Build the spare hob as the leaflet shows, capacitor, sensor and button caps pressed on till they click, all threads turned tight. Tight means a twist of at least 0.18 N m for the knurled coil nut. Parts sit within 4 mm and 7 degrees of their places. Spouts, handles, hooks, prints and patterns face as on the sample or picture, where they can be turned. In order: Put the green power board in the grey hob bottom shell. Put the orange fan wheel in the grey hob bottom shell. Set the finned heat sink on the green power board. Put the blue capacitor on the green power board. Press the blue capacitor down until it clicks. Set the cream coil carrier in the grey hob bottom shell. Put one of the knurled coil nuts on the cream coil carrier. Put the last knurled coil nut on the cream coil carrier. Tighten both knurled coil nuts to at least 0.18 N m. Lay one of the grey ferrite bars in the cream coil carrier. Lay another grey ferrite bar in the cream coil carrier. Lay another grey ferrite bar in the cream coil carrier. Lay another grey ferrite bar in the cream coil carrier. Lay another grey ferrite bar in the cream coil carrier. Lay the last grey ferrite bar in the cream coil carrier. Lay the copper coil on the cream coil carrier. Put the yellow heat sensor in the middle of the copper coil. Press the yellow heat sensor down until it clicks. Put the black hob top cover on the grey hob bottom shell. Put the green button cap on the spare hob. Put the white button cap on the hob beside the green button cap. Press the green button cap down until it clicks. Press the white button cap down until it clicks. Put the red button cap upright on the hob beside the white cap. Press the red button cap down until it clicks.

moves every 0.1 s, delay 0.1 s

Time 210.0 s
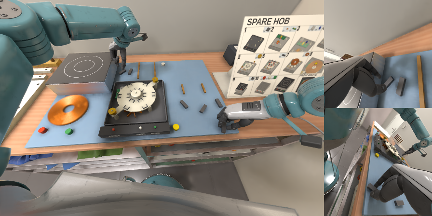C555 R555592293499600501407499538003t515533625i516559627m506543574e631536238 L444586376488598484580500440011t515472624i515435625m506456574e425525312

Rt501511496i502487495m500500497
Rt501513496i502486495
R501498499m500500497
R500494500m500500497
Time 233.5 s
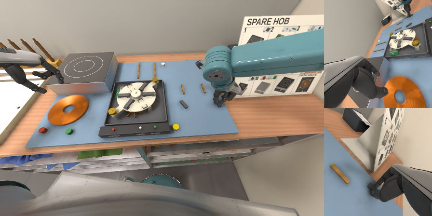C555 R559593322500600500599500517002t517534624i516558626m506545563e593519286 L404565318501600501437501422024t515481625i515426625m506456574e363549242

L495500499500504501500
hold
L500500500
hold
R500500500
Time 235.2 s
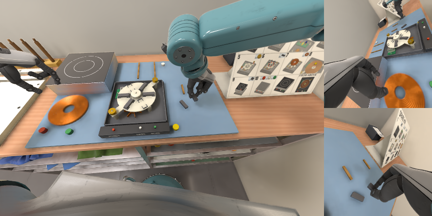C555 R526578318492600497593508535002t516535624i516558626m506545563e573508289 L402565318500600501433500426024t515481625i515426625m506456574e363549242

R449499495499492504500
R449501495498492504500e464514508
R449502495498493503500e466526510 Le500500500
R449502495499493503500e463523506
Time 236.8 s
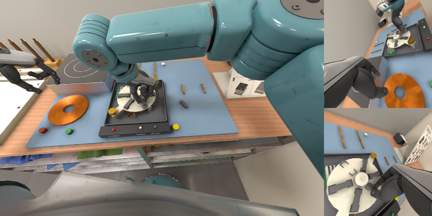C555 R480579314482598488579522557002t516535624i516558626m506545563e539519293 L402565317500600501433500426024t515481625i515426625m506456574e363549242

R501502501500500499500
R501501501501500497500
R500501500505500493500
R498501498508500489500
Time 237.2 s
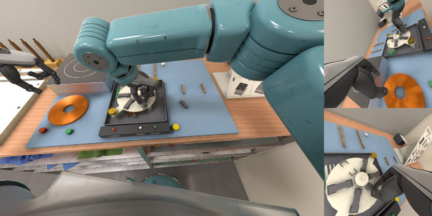C555 R480580314485598489580519557002t515535624i516558626m506545562e538520293 L402565317500600501433500426024t515481625i515426625m506456574e363549242

R497502497508500489500e477501493
R497502498507500491500e483509496
R498501499504500495500
hold
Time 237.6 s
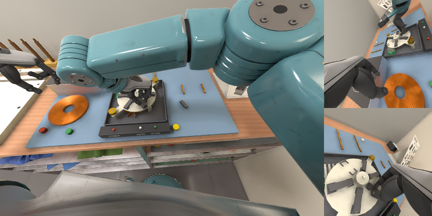C555 R479581313499600499581501558002t515535624i516558626m506545562e530521290 L402565318500600501433500426024t515481625i515426625m506456574e363549242

hold
Rt501509498i501490497
R500499500t500503499i500497499
Rt500499500i500501500
Rt500499500i500501500
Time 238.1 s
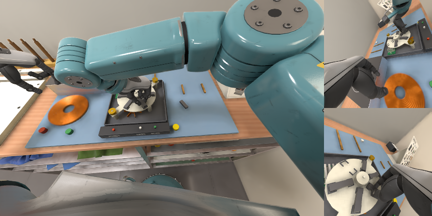C555 R479580313500600500581500558003t515534624i516559626m506545562e529521290 L402565318500600501433500426024t515481625i515426625m506456574e363549242

Rt500498500i500502500
R500499500t500498500i500502500
R500497500t500494500i499506500m500500502
R500494500t500496500
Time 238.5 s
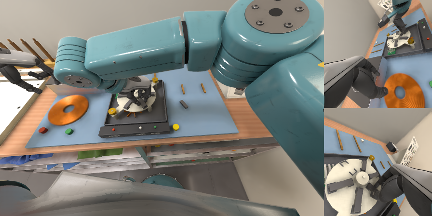C555 R479580313500600500581500558006t514532624i516561626m506545563e529521290 L402565317500600501433500426024t515481625i515426625m506456574e363549242

R500492500t501497500i500504499m500499507
R500490500i500501499m500499508
R502493500500497500500
R504497501500494499500m500501503
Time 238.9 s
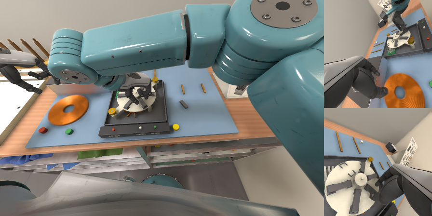C555 R479577313500600500581500558012t515528624i515566625m507544569e529520290 L402565318500600501433500426024t515481625i515426625m506456574e363549242

R506499501500489499500m500500502
R508498501499484499500
R509498502499482499500
R510498502499481499500m500500502
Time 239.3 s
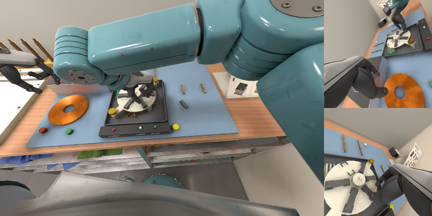C555 R482576314501600499571500570012t515528624i515566625m507544572e534518291 L402565318500600501433500426024t515481625i515426625m506456574e363549242

R510499502499481499500
R510498502499481499500
R510498502499481499500
R510498501499481499500
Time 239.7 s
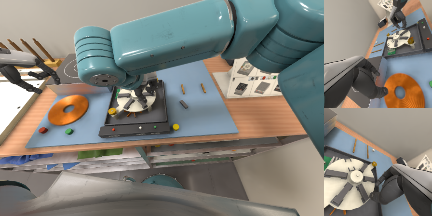C555 R486575315503600499549500587012t515528624i515566625m507544574e544516293 L402565318500600501433500426024t515481625i515426625m506456574e363549242

R510499502499481499500
R510499502500481499500
R510499502500481499500
R510499501500481499500
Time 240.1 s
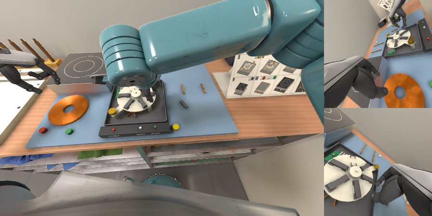C555 R490574315505600499523500597012t515528624i515566625m507544574e555515294 L402565317500600501433500426024t515481625i515426625m506456574e363549242

R511499501499481499500e527508501
R511500502500481499500e528511501
R511500502500481499500e526506498
R510499502500481499500e525502496
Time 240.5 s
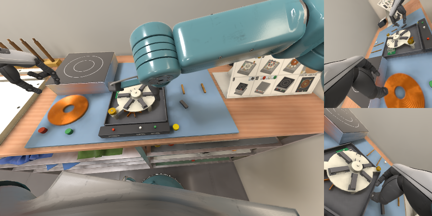C555 R495574316507600501494500600012t515528624i515566625m507544574e566517294 L402564317500600501433500426024t515481625i515426625m506456574e363549242

R510499501500481499500
R510502501500481498500
R510500502500481499500
R510500501500481499500
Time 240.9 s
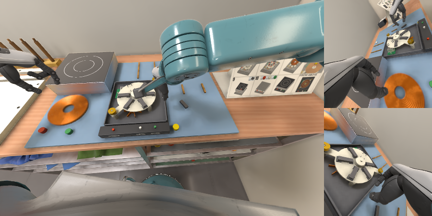C555 R499574316508600503467500594012t515528624i515566625m507544574e577518292 L402564317500600501433500426024t515481625i515426625m506456574e363549241

R510501501500481499500
R510502502501481499500
R510502502501481499500
R510502501501481499500
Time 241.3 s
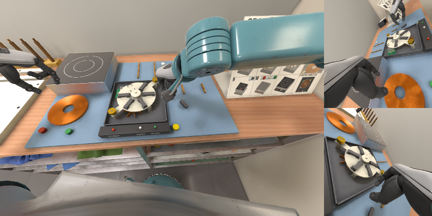C555 R503574317509599506442500581012t515528624i515566625m507544574e587521289 L402564317500600501433500426024t515481625i515426625m506456574e363549242

R510502501501481499500e518503491
R509503501500481499500
R509503501500481499500
R509504501501481500500
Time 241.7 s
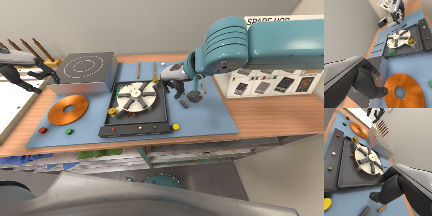C555 R507575318508599510421500562012t515528624i515566625m507544574e595523286 L402565317500600501433500426024t515481625i515426625m506456574e363549242

R509504502501481500500
R509504501501481499500
R509504501501481499500
R509505501501481500500
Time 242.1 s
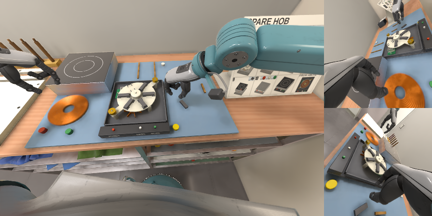C555 R511577318505599513407500538012t515528624i515566625m507544574e600527283 L402565317500600501433500426024t515481625i515426625m506456574e363549242

R509506502501481500500
R508506502502480500500
R508505501502480500500
R509506501501481499500
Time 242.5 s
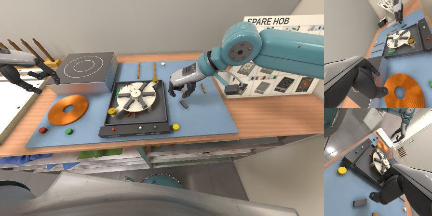C555 R514579319501599516401500510012t515528624i515566625m507544574e603533282 L402565317500600501433500426024t515481625i515426625m506456574e363549242

R509506501501481500500e499508501
R508507501501481500500
R508508501502481500500
R507507501502480500500
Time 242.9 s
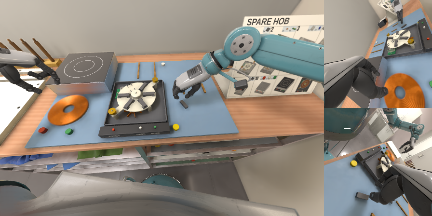C555 R518582320497599517402500482012t515528624i515566625m507544574e603537282 L402565317500600501433500426024t515481625i515426625m506456574e363549242

R508507501501481500500
R507507502501482500500
R505506501501486500500
R503504501501491500500
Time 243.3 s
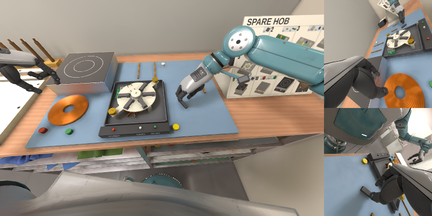C555 R521585320491598517410500456012t515528624i515566625m507544574e601541283 L402565317500600501433500426024t515481625i515426625m506456574e363549242

hold
R501500500500499500500
hold
hold
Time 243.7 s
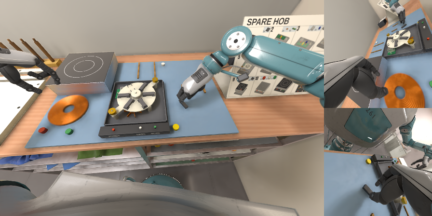C555 R522586320490598517414500448012t515528624i515566625m507544574e601543283 L402565317500600501433500426024t515481625i515426625m506456574e363549242

R500504500
R499509500
R499512500
R499513500e499503500
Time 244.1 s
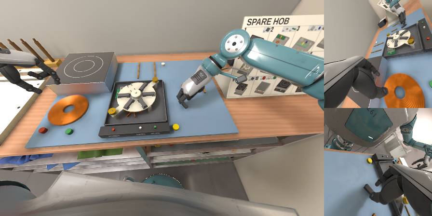C555 R522588320490598517414500448012t515528624i515566625m507544574e601544283 L402565317500600501433500426024t515481625i515426625m506456574e363549242

R500512500
R500509500t500503500i500498500
R500506501t500505500i500496500
Rt500505500i500496500
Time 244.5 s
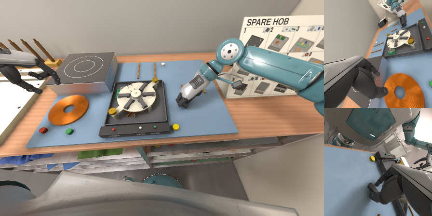C555 R522593320490598517414500449010t515529624i515565625m507544574e600545283 L402565318500600501433500426024t515481625i515426625m506456574e363549242

Rt500505500i501496500
Rt500505500i501496500
Rt500506499i501496500
Rt500506499i500496500
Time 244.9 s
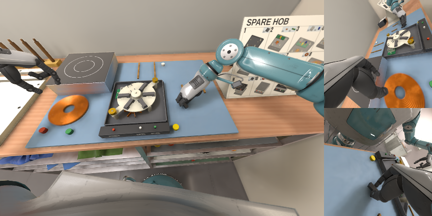C555 R522593321490598517414500449005t515533625i516561625m507544574e600546283 L402565318500600501433500426024t515481625i515426625m506456574e363549242

Rt500503499i500499499
Rt500507498i500495498m500500499
Rt501511496i501491496m500500497
R500497500t502513496i502489496
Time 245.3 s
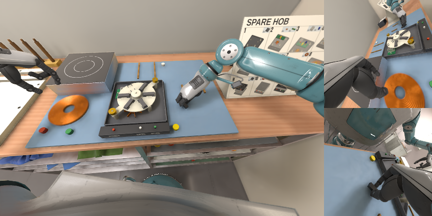C555 R522593321490598517414500448002t515534625i516560625m507544574e600546283 L402565318500600501433500426024t515481625i515426625m506456574e363549242

R500493500m500500497
R500487500t501507498i501493498m500500497
R499482500t500504499i500496499m500500497
R495470501500500499500m500500497
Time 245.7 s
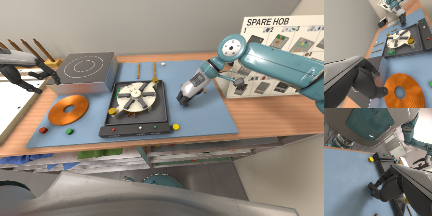C555 R522589321490598517414500448002t515535624i516560625m507544570e600545283 L402565318500600501433500426024t515481625i515426625m506456574e363549242

R487461502501499498500m500500497e488477509
R472466506502499497500i501495499m500500497e475476516
R459478509502499496500e463481520
R451490511502499496500e454487521
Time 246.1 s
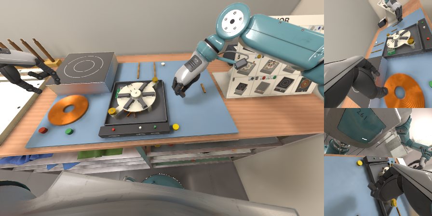C555 R513575322493598519415504448002t515535624i516560625m507544566e595536287 L402565317500600501433500426024t515481625i515426625m506456574e363549242

R448497512503499496500t501506498i501494498e450490518
R447500512503499497500t501507498i501493498m500500499e447492515
R447500511503499497500t501509497i501491497m500500498e445493511
R448500512503499496500t501510497i501491497e442493506
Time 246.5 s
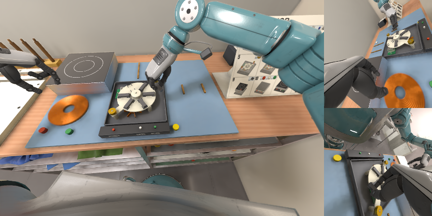C555 R492574327498598522416510446002t515535624i516559625m507544565e574532295 L402565318500600501433500426024t515481625i515426625m506456574e363549242

R448500512503499496500t501511497i501490497m500501498e437496502
R450502511503498497500i502489496e438497496
R454505510503499497500
R471510507503499498500
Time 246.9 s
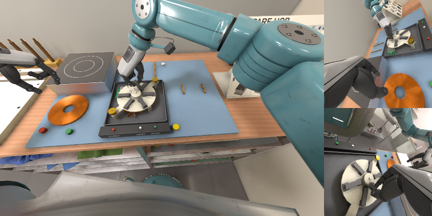C555 R470574332503597525418517445002t515535624i516559625m507545563e547529296 L402565317500600501433500426024t515481625i515426625m506456574e363549242

R488514503503499499500
R499510502t501510497i501491497
R500504501t501506498i501495498
Rt500505499i500496499m500499501
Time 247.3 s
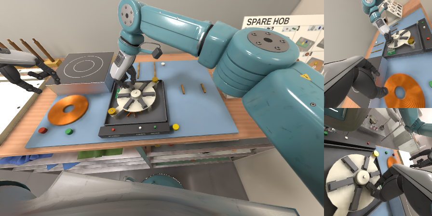C555 R465578334505596527419520445002t515535624i516559625m507545563e536531294 L402565317500600501433500426024t515481625i515426625m506456574e362549241

hold
R500500500m500499502
R499501500500501499500
R499502500501502498500
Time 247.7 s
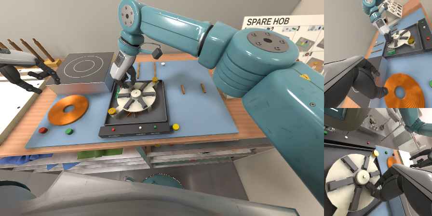C555 R465579334505596528419520445002t515535625i516560625m507544565e536531294 L402565317500600501433500426024t515481625i515426625m506456574e363549242

R499503500
R500503500
R499503499499500501500
R499502499498500502500
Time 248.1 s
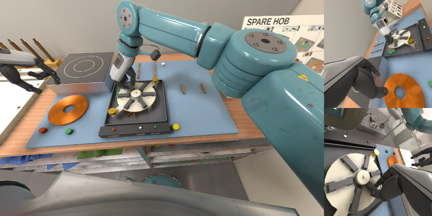C555 R465580334507596528418522447002t515535625i516560625m507544565e536531294 L402565317500600501433500426024t515481625i515426625m506456574e363549242

R500501501495500507500
R502501502493500511500
R503502502493500512500t501506498i501495498
R503502502494500510500
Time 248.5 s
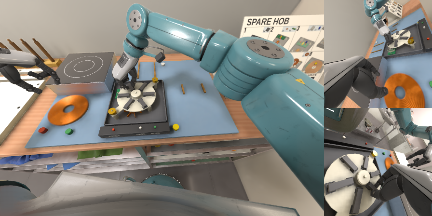C555 R465580334496598521417508446002t515534625i516559625m507544565e538535295 L402565317500600501433500426024t515481625i515426625m506456574e363549241

hold
Ri501495499
Rt501505499
hold
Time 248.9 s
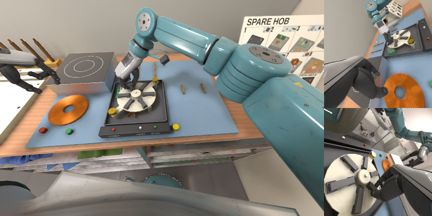C555 R465581334489598517416500445002t515535624i516560625m507544565e541538296 L402565317500600501433500426024t515481625i515426625m506456574e363549242

Rt500504499i500496499
R500500500499500500500t500501500i500499500
Rt500499500i500501500
R500499500t500499500i500501500
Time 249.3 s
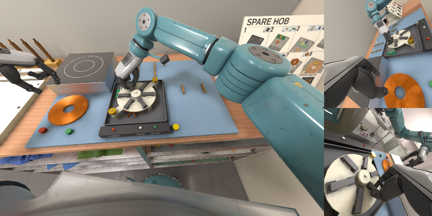C555 R465581334490598516416500445003t515534625i516560625m507544565e541538296 L402565317500600501433500426024t515481625i515426625m506456574e363549242

Rt500498500i500502500
Rt500498500i500503500
Rt500496500i500504500
R500497500t500495500m500500502
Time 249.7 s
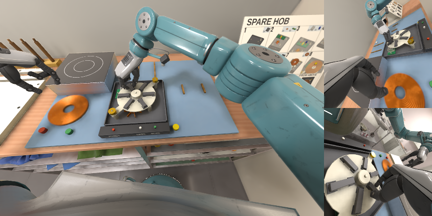C555 R465580334489598516416500445006t515532625i516563625m507544565e541538296 L402565317500600501433500426024t515481625i515426625m506456574e363549242

R500494500m499501504
R500491500i499501500m499500504
R500490500m500500504
R500490500m500500502
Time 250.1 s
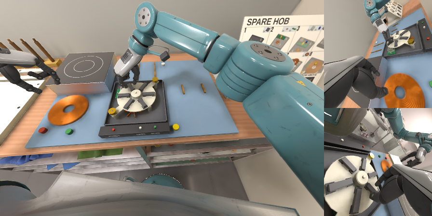C555 R465578334489598516416500445012t515528625i515566625m506544569e541537296 L402565317500600501433500426024t515481625i515426625m506456574e363549242

R500491500m500500502
R500491500m500500502
R500492500m500500502
R500495500m500500502
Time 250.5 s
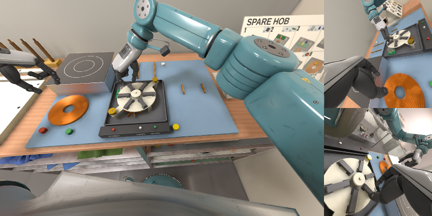C555 R465574334489598516416500445012t515528625i515566625m506544571e541535296 L402565317500600501433500426024t515481625i515426625m506456574e363549242

Rm500500502
hold
hold
Rm500500501 B499504505
B497515519
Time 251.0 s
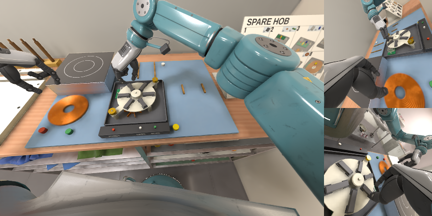C555 R465573334489598516416500445012t515528625i515566625m507544573e540534296 L402565317500600501433500426024t515481625i515426625m506456574e363549242

R498500500 B494528536
B492538550
B491542554
B491538549
